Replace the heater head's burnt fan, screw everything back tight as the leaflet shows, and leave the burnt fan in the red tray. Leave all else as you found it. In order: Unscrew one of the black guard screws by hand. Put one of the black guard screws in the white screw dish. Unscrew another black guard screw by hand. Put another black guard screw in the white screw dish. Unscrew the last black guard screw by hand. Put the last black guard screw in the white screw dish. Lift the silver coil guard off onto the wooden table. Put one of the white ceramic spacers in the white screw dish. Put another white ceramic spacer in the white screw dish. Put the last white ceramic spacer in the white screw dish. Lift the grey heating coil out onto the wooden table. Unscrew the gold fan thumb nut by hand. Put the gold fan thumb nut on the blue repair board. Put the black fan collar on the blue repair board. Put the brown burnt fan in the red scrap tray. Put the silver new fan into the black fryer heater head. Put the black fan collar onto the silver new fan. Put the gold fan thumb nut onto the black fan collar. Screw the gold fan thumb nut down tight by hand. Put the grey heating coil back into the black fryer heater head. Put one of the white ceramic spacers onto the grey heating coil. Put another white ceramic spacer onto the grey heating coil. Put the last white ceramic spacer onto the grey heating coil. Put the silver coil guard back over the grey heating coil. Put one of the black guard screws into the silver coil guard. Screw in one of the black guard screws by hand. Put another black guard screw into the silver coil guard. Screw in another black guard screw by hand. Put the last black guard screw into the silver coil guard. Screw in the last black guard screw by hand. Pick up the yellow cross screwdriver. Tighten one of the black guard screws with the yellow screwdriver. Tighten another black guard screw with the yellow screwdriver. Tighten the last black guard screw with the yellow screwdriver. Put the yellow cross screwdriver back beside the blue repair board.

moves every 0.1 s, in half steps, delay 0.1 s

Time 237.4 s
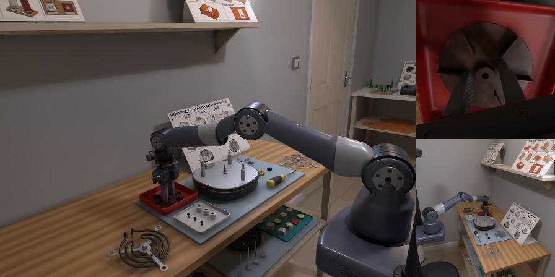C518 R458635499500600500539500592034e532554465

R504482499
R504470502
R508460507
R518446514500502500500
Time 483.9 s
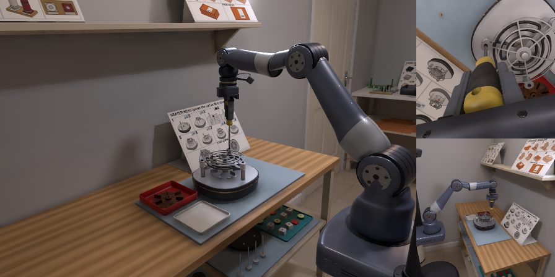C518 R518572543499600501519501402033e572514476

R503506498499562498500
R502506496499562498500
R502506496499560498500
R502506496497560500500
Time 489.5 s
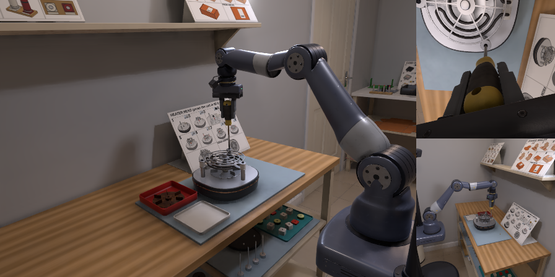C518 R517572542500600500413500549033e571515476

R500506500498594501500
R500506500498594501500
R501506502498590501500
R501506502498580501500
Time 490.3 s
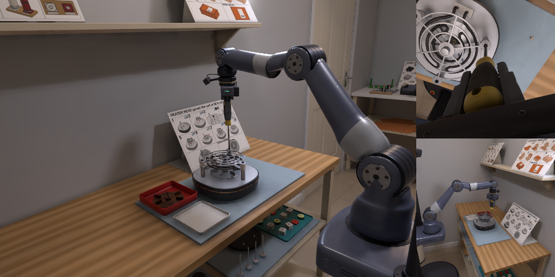C518 R517572543500600500514500599033e571515477

R502506499500560500500
R501506502500544500500
R501506502498530501500
R503506500500524500500
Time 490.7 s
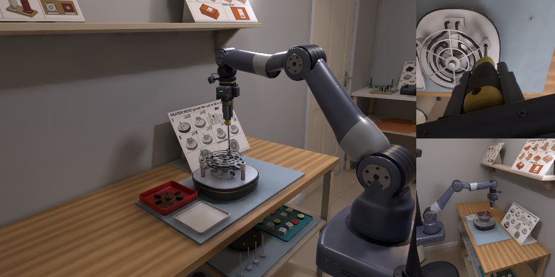C518 R517572543500600500548500588033e571515477

R502506499500524500500
R502506499500522500500
R502506499500522500500
R503506500500522500500
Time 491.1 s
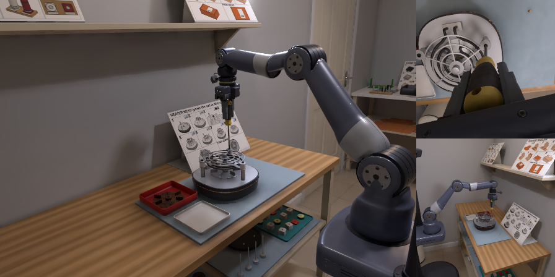C518 R518572543500600500561500579033e571515477

R501506502500522500500
R501506502500524500500
R502506499500524500500
R502506499500522500500
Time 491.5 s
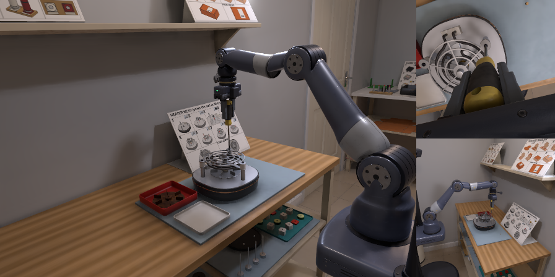C518 R518572543500600500573500569033e571515477

R503506500500522500500
R503506500500522500500
R503506500500522500500
R501506502500524500500
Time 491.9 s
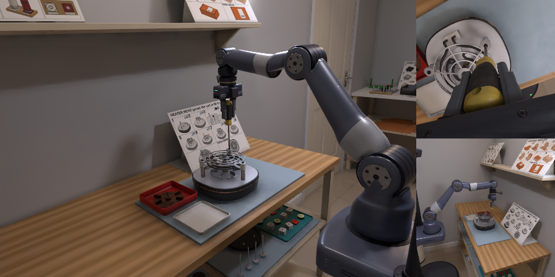C518 R518572543499600500582500557033e571515477

R501506502500524500500
R502506499500522500500
R502506499500522500500
R502506499500524500500
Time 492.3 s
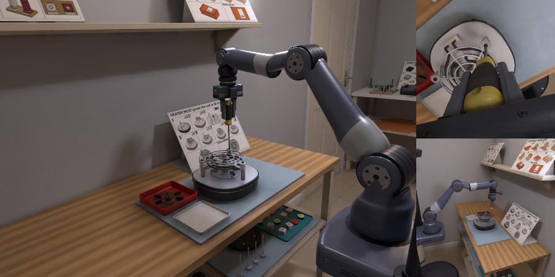C518 R518572543499600500590500545033e571515477

R503506500500524500500
R503506500500524500500
R502498499500494500500
hold
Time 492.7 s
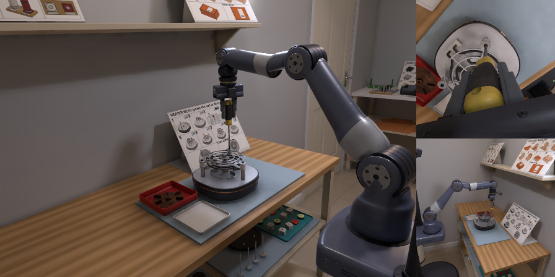C518 R518572543499600500595501533033e571515477

hold
hold
hold
R502492499
R502484499
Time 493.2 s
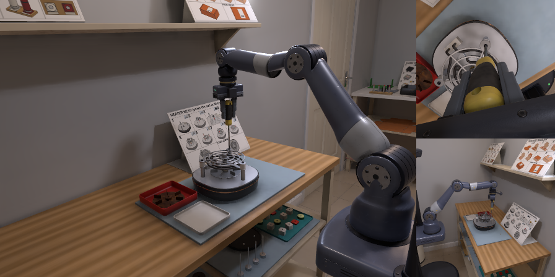C518 R518572543499600500592500538033e571515477

R500474497500494500500
R499466496500486500500
R494466489500470500500
R488470484500452500500
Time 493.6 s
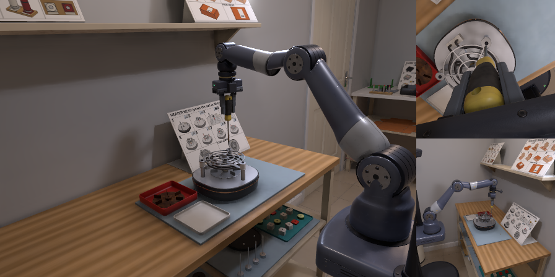C518 R517566543499600500589500546033e571515477

R482480479500432500500
R478490474500414500500
R474494472502400499500
R473496470502394499500
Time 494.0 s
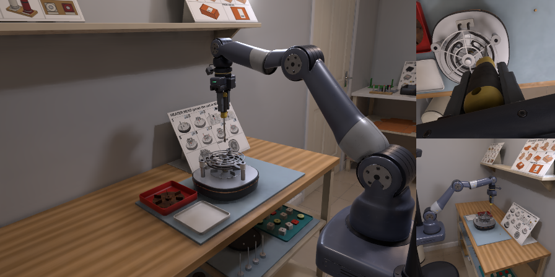C518 R512563538499600500551501586033e569515476

R472500469500392500500
R472500469500392500500
R472500469502392499500
R472500469502392499500
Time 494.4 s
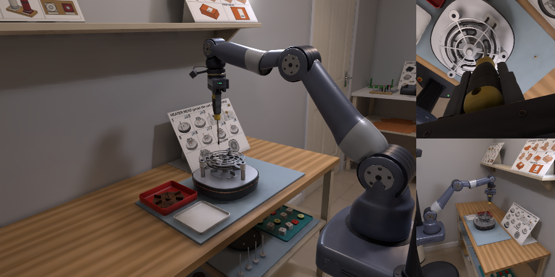C518 R506563531500600499471501596033e566515473

R472500469500392500500
R473498470500392500500
R472500469500392500500
R473500470500392500500
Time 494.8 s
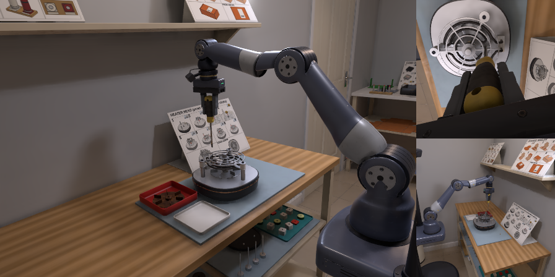C518 R499563525500600499410501543033e563516470

R473498470501392502500
R476498471501398502500
R477498472501410502500
R480500480500426500500
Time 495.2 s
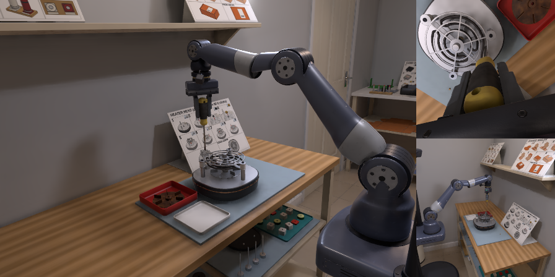C518 R493564518500600500406500466033e560517468

R488498487500446500500
R494498489500466500500
R500498493500484500500
R502498499500494500500
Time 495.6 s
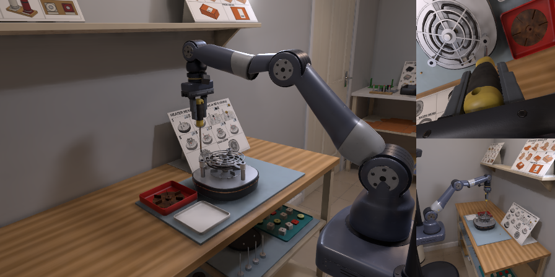C518 R490564515500600500424500435033e558518466

R503498500
hold
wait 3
R504498499
hold
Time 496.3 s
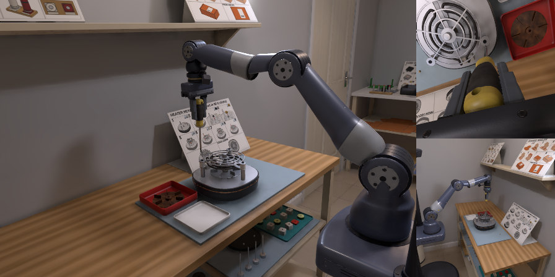C518 R490564515500600500425500434033e557518466

hold
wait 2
R504502499
R506506498
R506508498
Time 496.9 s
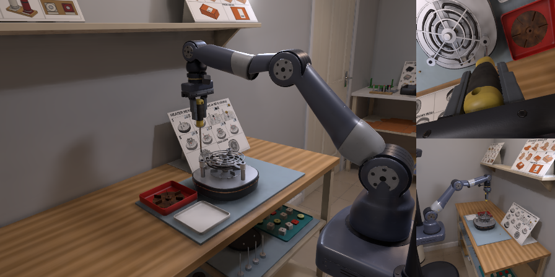C518 R490564515500600500425500434033e558517466

R504508499
R502508499
R502508499
R503508498
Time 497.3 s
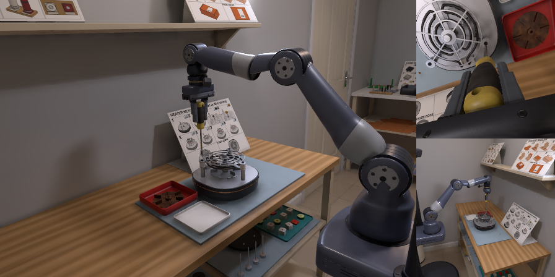C518 R490567515500600500425500434033e558517466

R504508499
R503508500
R503510500
R502510499
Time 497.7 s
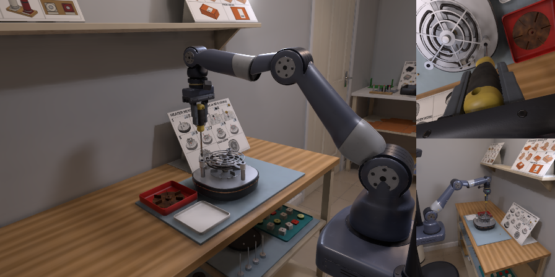C518 R490569515500600500425500434033e559516466

R503508498
R504508499
R503508500
R503510500
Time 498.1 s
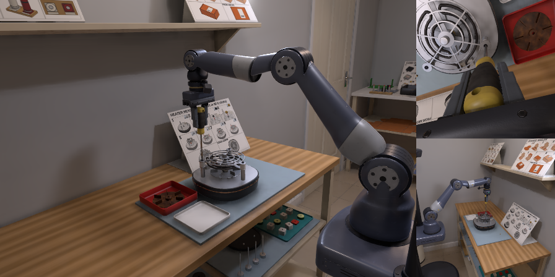C518 R490571515500600500425500434033e559516465

R502510499
R502498499
hold
hold
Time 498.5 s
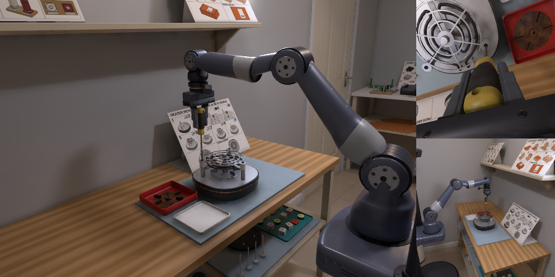C518 R490572515500600500425500434033e559516465

hold
hold
hold
R502504499500516500500
R502510499500534500500
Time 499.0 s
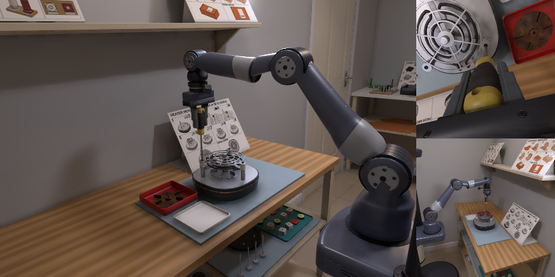C518 R490572515500600500423500436033e559516466

R503512500498550501500
R503512500498566501500
R500512500500582500500
R500512500500590500500
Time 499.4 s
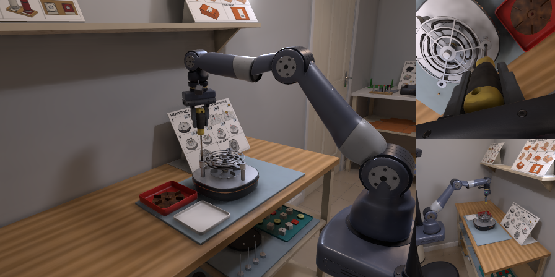C518 R490572515500600500404500473033e559516465

R501512502498592501500
R501512502498592501500
R501512502497592500500
R501512502499592498500
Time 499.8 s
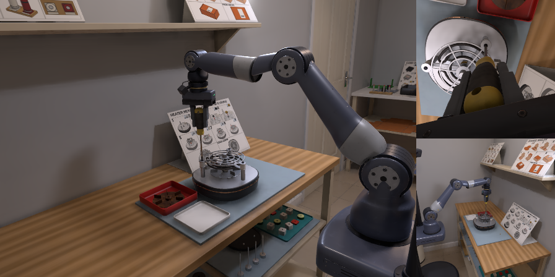C518 R490572515499600500409499541033e559516465

R503512500499592498500
R503512500500592500500
R503512500498594501500
R501512502497592500500
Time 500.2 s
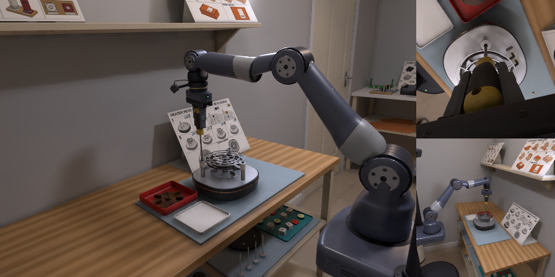C518 R490572515499600501456499590033e559516465

R501510502497594500500
R503510500497592500500
R503510500498592501500
R503510500497590500500
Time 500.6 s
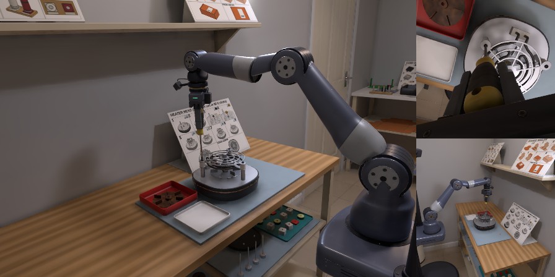C518 R490572516499600500524500597033e559516466

R503510500499580498500
R503510500499568498500
R504510499498562501500
R504510499498560501500
